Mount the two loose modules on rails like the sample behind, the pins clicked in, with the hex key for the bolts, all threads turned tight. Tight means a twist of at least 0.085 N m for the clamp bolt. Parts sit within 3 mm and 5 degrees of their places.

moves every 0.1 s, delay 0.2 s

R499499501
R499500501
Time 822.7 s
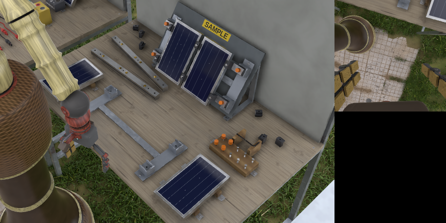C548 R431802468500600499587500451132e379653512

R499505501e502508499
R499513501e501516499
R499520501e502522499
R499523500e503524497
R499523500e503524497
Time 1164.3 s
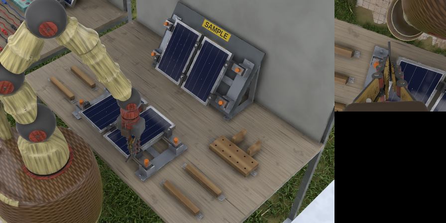C548 R465837509500600500410500545004e416678494

R516499504500442500500
R515498509501442499500
R512498512501442499500
R509499514501442500500
R506499516501442500500
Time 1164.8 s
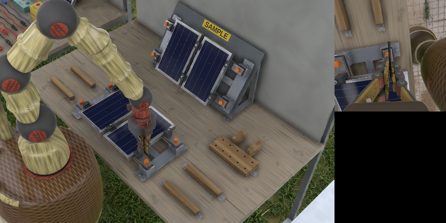C548 R476837510500600500426500433004e422679496

R502499517501442500500
R498498517501442499500
R494498516501442499500
R490498515500442500500
R487499513500442500500
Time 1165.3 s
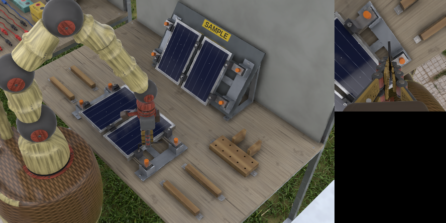C548 R479837518500600500514500401004e425680500

R485499511501442500500
R483498507501442500500
R482498503500442500500
R481499498500442500500
R482499495501442501500
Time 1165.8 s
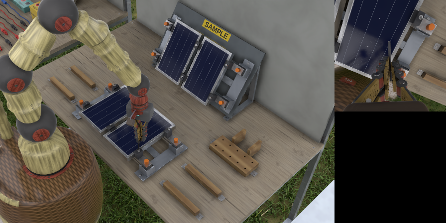C548 R473837526501600500594499467004e421679502

R484499491501442501500
R486500488500442501500
R490500488500452500500
R494501491500466500500
R497501495500483500500
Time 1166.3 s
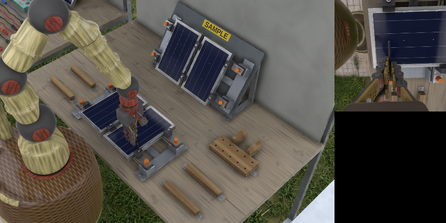C548 R463837523500600500565500576004e416678500

R499501498500496500500
R500501500500503500500
R500502500500505500500
hold
hold
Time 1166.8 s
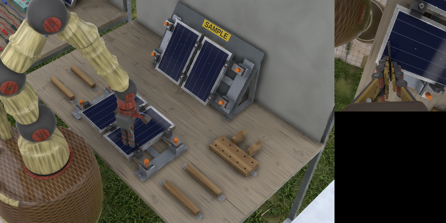C548 R461838521500600500540500592004e416678499

R502499503500515500500
R505499507500531500500
R509499509500544500500
R513499509500553500500
R516499507500558500500
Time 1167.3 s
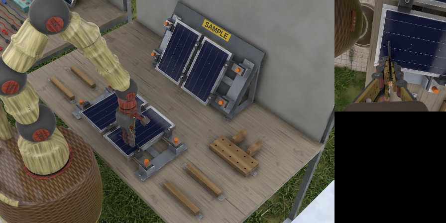C548 R463839523500600500562500578004e417679501

R518499503500559499500
R518499499500558499500
R517499495500558499500
R516499490500558499500
R514499487499558499500
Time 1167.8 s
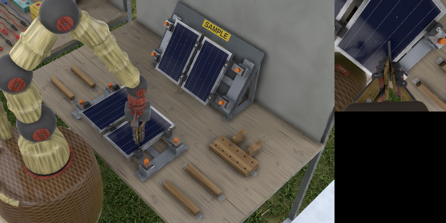C548 R471839527499600500599501485004e423680503

R511499484499558500500
R508499482499558500500
R503499481499558500500
R500499481499558500500
R495499481498558500500
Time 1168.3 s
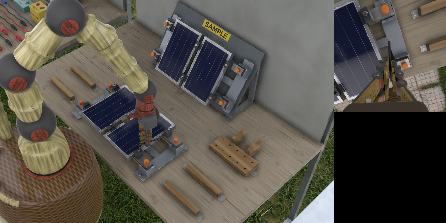C548 R479839520499600501532501405004e427681500

R492499482498558500500
R488499485499558500500
R486499487499558500500
R483499490499558501500
R482499494499558501500
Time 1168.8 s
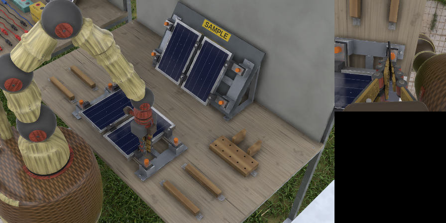C548 R476839511500600501430501429004e424680496

R481499498499558501500
R481499502499558501500
R482499505500557501500
R484499508500555501500
R488499509500546501500
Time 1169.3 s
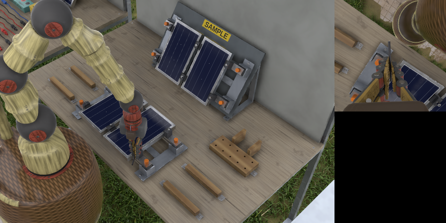C548 R467839509501600500404501530004e418678495

R492498507500533501500
hold
R500496498500498501500
R503494494500481501500
R506494491500468500500
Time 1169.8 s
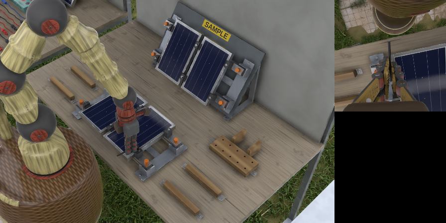C548 R462839513501600500447501584004e416678496

R510496490501457500500
R514497491501449500500
R517498494500444500500
R518499497500442499500
R517499501500442499500
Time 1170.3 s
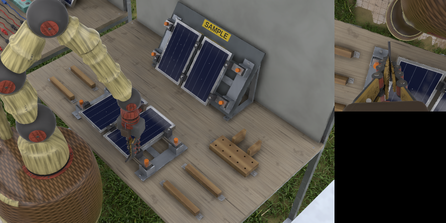C548 R466837509500600501407499536004e417677495

R516498504500442499500
R514498508500442500500
R513498512501442500500
R510499515501442500500
R506499516501441499500
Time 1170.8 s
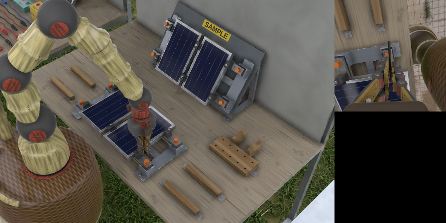C548 R475837510500600500418500442004e423679496

R502498517501441499500
R498498518500442500500
R494498517500442500500
R491499516501442500500
R487499513501442500500
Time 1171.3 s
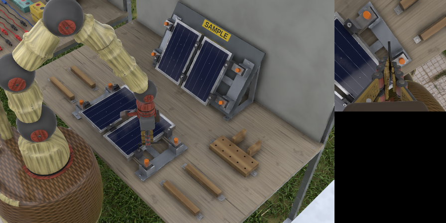C548 R479837519500600500525500403004e425680500

R484498510501442500500
R482498506501442500500
R482498503500442500500
R482499499500442500500
R482499495500442501500
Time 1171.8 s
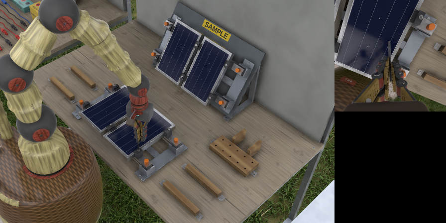C548 R473837526500600500594500467004e422679502

R483499491501442501500
R485500488501443501500
R489501488500453500500
R494501490500466500500
R497501494500482500500
